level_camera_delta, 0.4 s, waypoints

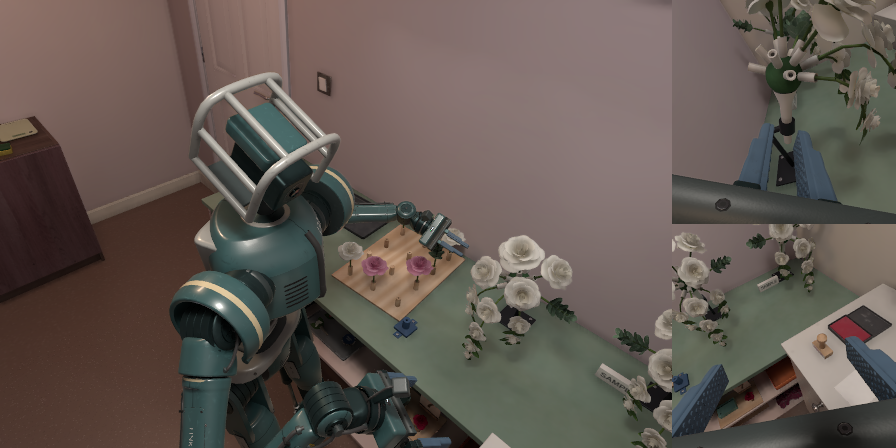R 170 734 418, 81 51 28, 33 0 -94, 110. L 403 893 1033, 78 20 -60, -56 65 -51, 20. Base. Camera 1147, 1 61 79, 100 -2 0

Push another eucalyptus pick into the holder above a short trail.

R500500500 L425561630474478531500
